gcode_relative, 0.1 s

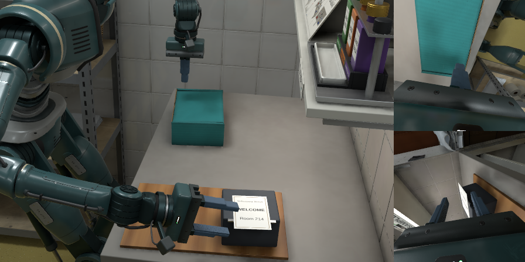R 552 -462 906, 93 28 -26, -24 -8 -97, 54. L 369 156 947, 0 0 -100, -100 -6 0, 0. Base. Camera 586 -1295 1555, -11 87 -48, 99 13 2

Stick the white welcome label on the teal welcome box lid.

T1 G91 G1 X8.6 Y2.9 Z0.0
T2 G91 G1 X0.0 Y0.0 Z0.0 A0.0 B0.0 C0.0 S0.3
